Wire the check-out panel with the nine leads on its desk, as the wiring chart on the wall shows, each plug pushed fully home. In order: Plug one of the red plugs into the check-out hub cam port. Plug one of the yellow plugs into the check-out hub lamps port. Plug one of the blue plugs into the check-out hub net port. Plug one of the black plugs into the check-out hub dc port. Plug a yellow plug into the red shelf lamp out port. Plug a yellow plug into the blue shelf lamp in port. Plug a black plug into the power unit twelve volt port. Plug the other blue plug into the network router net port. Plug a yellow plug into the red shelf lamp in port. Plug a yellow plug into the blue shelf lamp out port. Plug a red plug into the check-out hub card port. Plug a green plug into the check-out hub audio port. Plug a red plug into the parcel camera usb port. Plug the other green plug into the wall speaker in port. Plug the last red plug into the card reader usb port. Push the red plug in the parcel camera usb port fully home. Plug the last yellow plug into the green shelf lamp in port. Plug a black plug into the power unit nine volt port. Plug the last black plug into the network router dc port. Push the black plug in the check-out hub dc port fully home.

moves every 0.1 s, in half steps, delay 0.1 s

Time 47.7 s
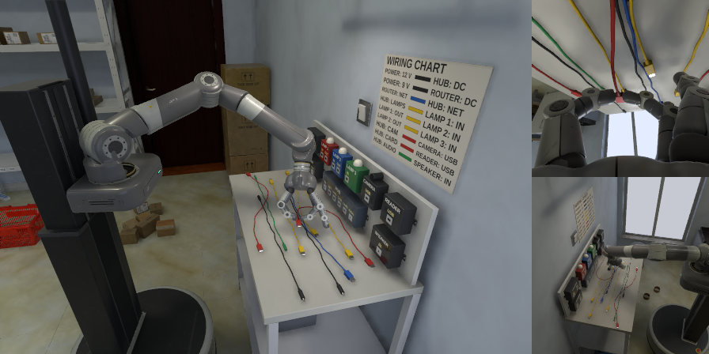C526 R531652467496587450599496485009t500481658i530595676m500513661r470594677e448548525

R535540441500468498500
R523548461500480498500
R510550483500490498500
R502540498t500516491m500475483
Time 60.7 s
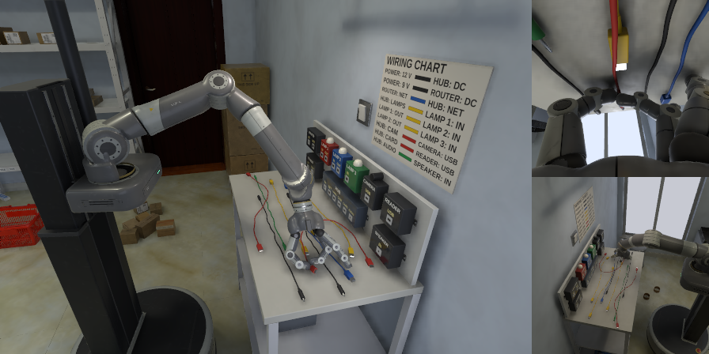C526 R536664424514587452599490511000t500484660i530613666m500506655r470607670e462545502

Rt500493501i500508493r500511491
Rt500494501i500505495m500506501r500506495
Rt500495501i500505495m500504501
Ri500501499m500504502r500503497
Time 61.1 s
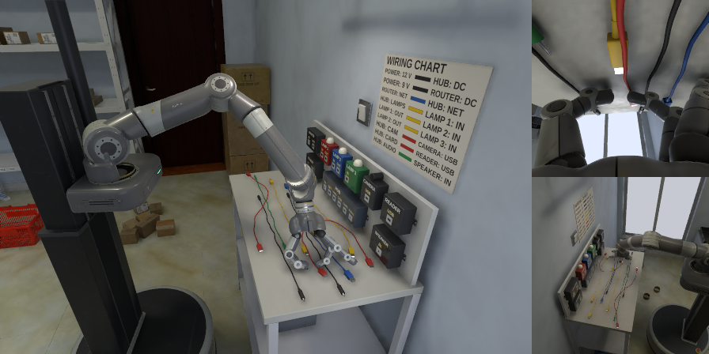C526 R536665424512587451599493511020t500477657i530624657m500521659r470622660e463547503

Ri500501499m500503502
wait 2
R498508502t500499502
R498510502i500501499m500502503
hold
Rt500499502
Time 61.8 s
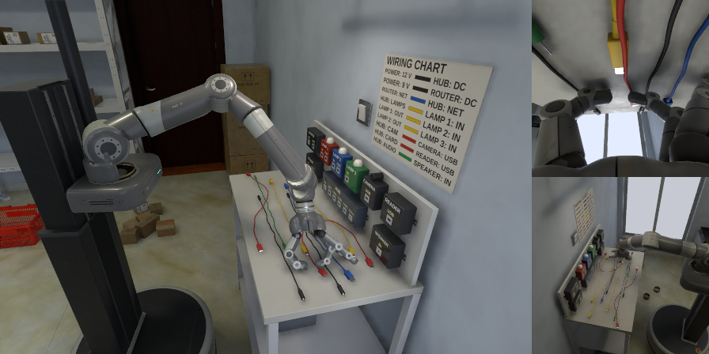C526 R536665424511587451599494511024t500475658i530625656m500522660r470625657e463547503

R500512500
Rt500500501i500500498
Ri500500498
R498506500i500499499
R498494500i500499500
R498478500t500501501i500498499
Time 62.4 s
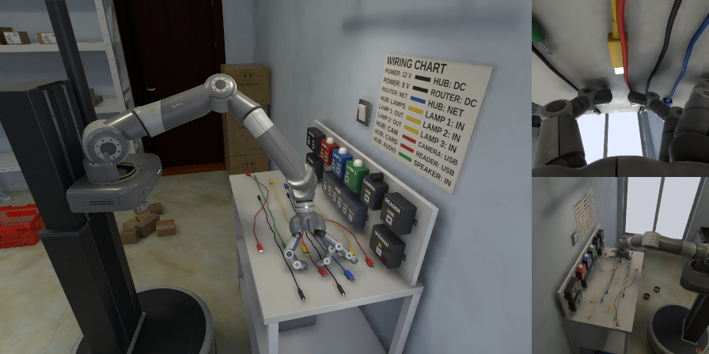C526 R536665424511587451599494511023t500475658i530624657m500522660r470625657e463547503

R500462500t500501500i500499499
R500452502t500501499i500505495m500499499
R500452500i500505497m500498498
R500458500i500502499
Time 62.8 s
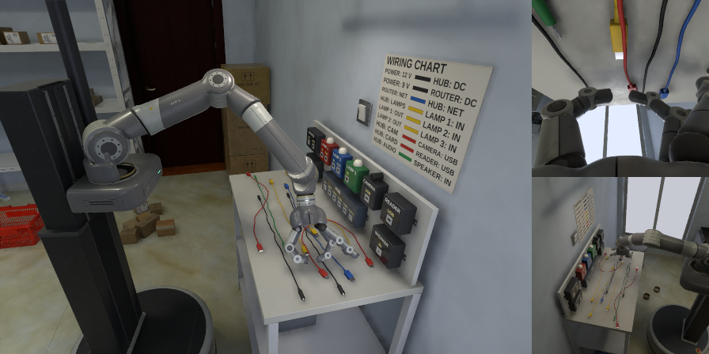C526 R536658424510587451599495512024t500476659i530622658m500524662r470625657e461542503

R500472500
R500482500
R500490500
hold
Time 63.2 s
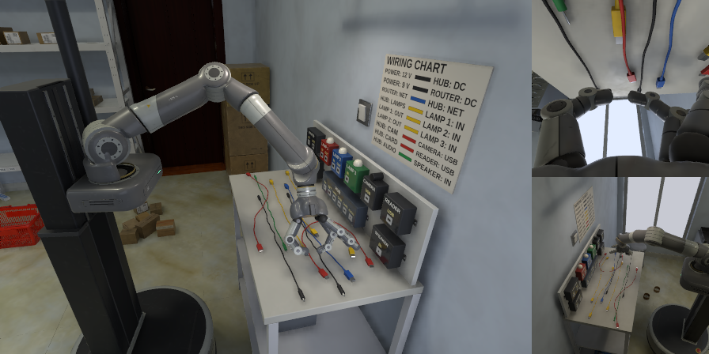C526 R536651424510587451599495512022t500476658i530624657m500522660r470625657e459538503

hold
hold
R502504500500496500500
R506508497500490500500
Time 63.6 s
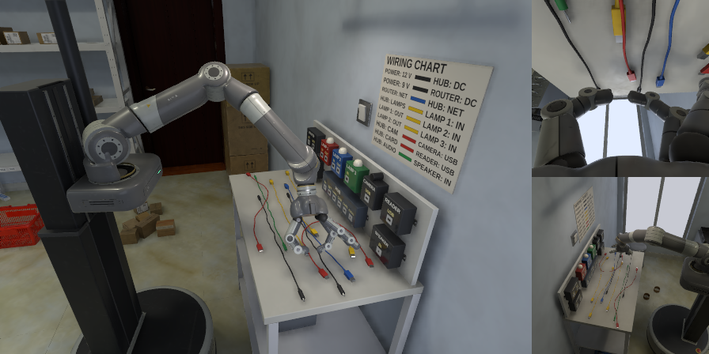C526 R536650424510587451599495512022t500476658i530624657m500522660r470625657e459538503

R509516495500484500500
R511524495500478500500
R513528492500472500500
R515530494500468500500
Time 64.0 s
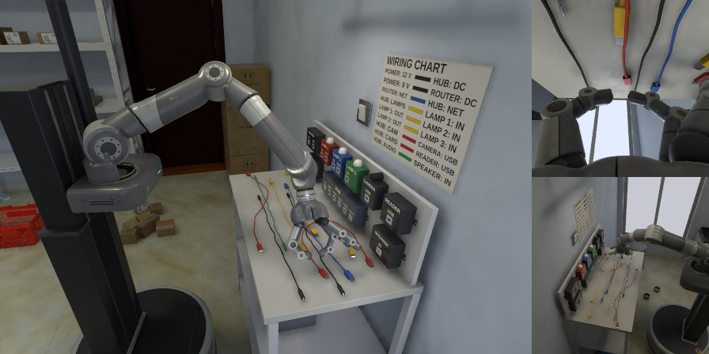C526 R539655423516587453597496526022t500476658i530624657m500522660r470625657e460537501

R515526494500470500500
R513524494500476498500
R508526497502484498500
R504528500502490500500
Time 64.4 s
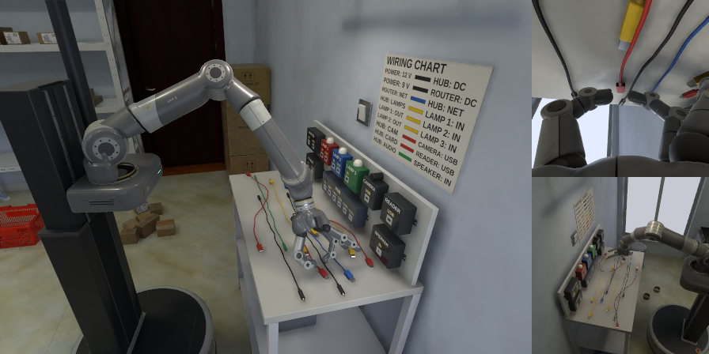C526 R542660422526586456589496545022t500476658i530624657m500522660r470625657e462535494

R502524498
R500520500
R498514500i500498502
R498510500i500498502
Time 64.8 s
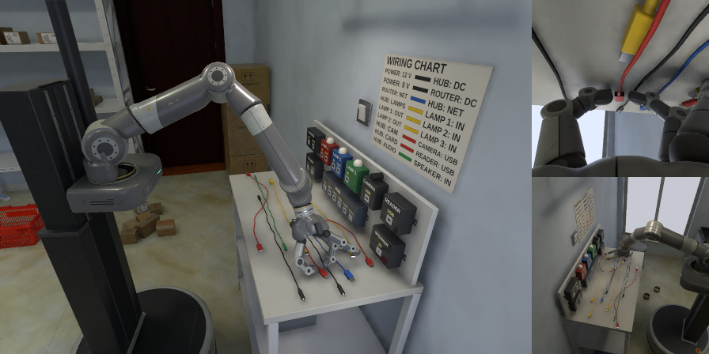C526 R542665422527587458588495547022t500476658i530626655m500522660r470625657e464537491

R500510500i500498502
Ri500498502
Ri500497503
hold
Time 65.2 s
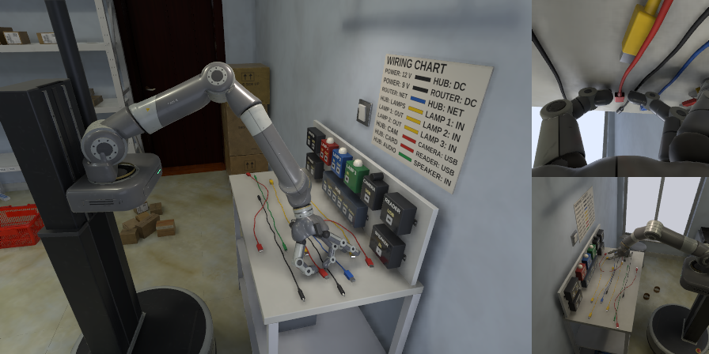C526 R542665422528587459588494547022t500476657i530626655m500522660r470625657e464536490

Rt500503501i500498502m500496500
Rt500504501i500499501m500495500
Rm500495500
Rt500504501m500495500
